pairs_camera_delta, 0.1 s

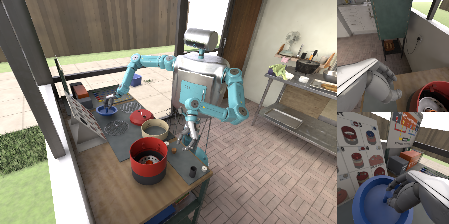R -503 -33 1370, -29 95 15, -84 -32 43, 4, tips 12 38 122, 29 63 126, 5 52 122. L 70 175 857, -61 75 26, -67 -66 33, 25, tips 15 -27 124, 21 -67 126, 4 -67 125. Base. Camera 832, 5 -84 -55

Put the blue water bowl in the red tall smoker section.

R: position x=+31 y=+3 z=-46 rotation rx=+0.3 ry=-4.6 rz=-3.0 grip=-4 thumb thumb_x=+8 thumb_y=+16 thumb_z=-6 index index_x=-9 index_y=-20 index_z=-8 middle middle_x=+0 middle_y=+3 middle_z=+2 | L: position x=+0 y=+0 z=+0 grip=+1 thumb thumb_x=+0 thumb_y=+0 thumb_z=-1 index index_x=+0 index_y=+0 index_z=+0 middle middle_x=+0 middle_y=+0 middle_z=+0 | base forward=+0 left=+0 turn_left=+0.0
